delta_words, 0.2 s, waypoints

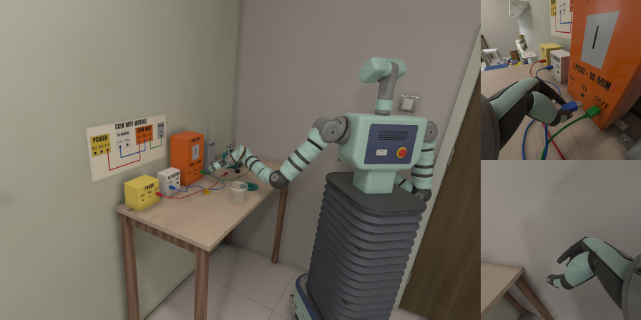R 625 499 1541, -76 50 42, 48 0 88, 17, tips 13 19 104, 13 60 105, 5 37 63. L -125 565 1379, -57 71 42, 59 0 81, 4, tips 13 -28 104, 13 -50 105, 5 -38 53. Base. Camera 641, 2 33 94, 100 -7 0

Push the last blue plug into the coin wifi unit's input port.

R left 1 tipaway 0 close 1t500500500i500500500m500500500 L left 24 down 15 near 16 ccw 6 close 4t501486495i502514494m500500501 B500500500
